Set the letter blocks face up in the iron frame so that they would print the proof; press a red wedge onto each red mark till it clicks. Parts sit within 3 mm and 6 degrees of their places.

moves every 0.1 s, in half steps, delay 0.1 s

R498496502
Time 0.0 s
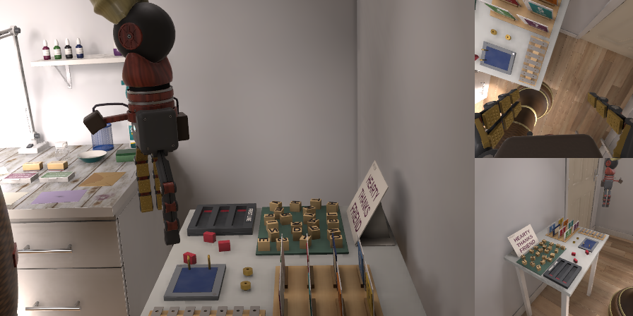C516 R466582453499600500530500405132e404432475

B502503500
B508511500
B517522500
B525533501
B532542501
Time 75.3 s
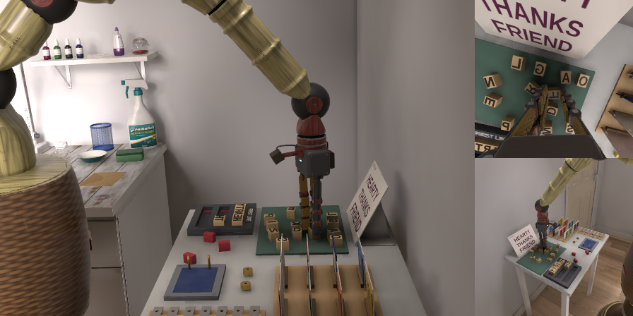C516 R533629563499600499523500403026e460485557

R498476502
R498462500
R494456501500498500500
R474456508500484500500
R448460517500468500500
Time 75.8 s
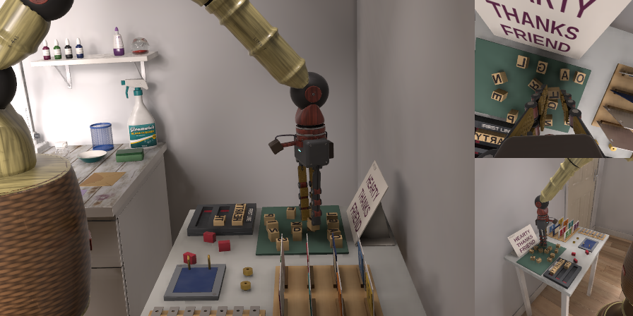C516 R533622564500600499524500403026e457481557

R416472526500452500500
R397482532500444500500
R386492536500442500500
R386494536500442502500
R386496534500440502500
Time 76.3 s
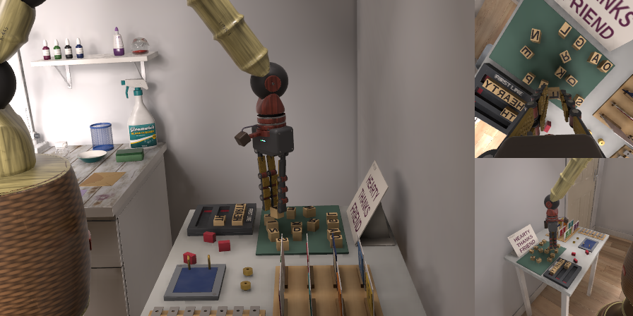C516 R510618571501600500563499422026e445468560

R386498534500440502500
R386498534500442502500
R388500535500442502500
R390504533500444502500
R399508531502448502500
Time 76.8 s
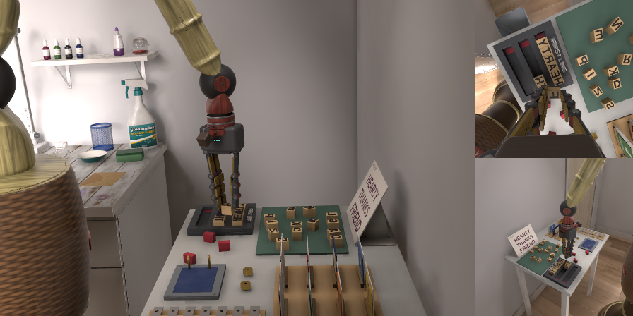C516 R482618580501600499593499464026e432459566

R423514523502458502500
R449518513502470502500
R477514506500484502500
R492504501
R500498498
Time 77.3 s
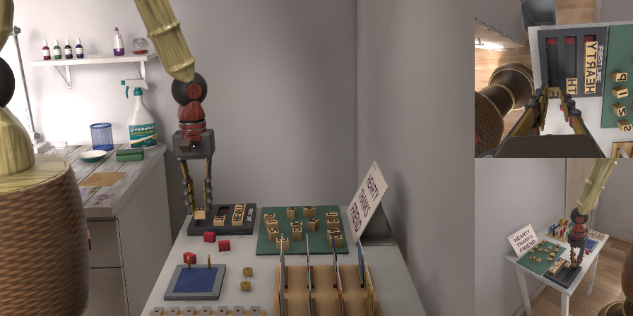C516 R468622585500600499600500491026e426457570

R499498496502500500500
hold
R498496498
hold
hold
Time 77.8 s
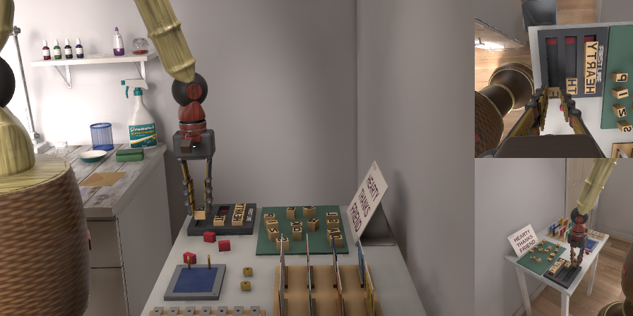C516 R468622585500600500600500491026e426458570

hold
hold
R499498496
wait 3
R500508498
R498520498
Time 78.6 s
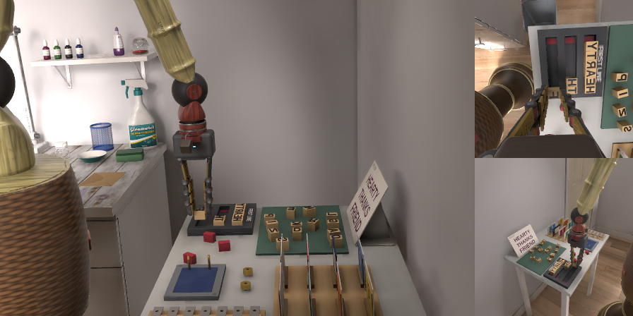C516 R468622585500600500600500491026e426458570

R498526498
R498522498
R499514496
R497510493
R499504494
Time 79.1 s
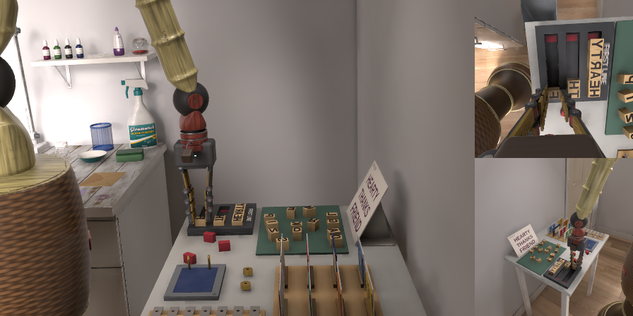C516 R468628584499600500600501491026e430462571

R499502496500500500504
hold
hold
hold
hold
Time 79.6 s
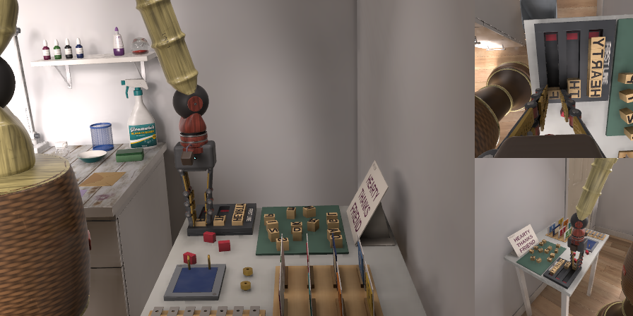C516 R468628584500600500600500491026e431462571

hold
hold
hold
R498482498
R502466498500504500500
R517456497500522500500
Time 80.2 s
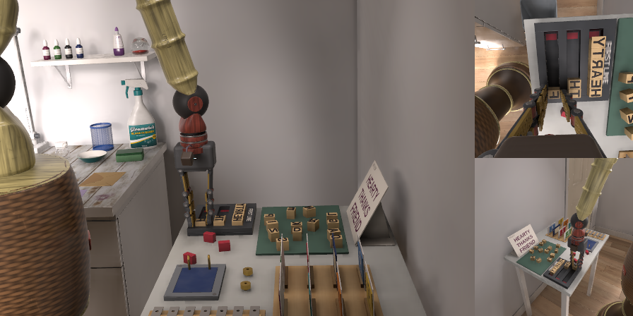C516 R468628584499600499600501491030e430462571

R536458492500544500500
R571466488500568500500
R600476486500586500500
R617488482500594500500
R617494482500596500500
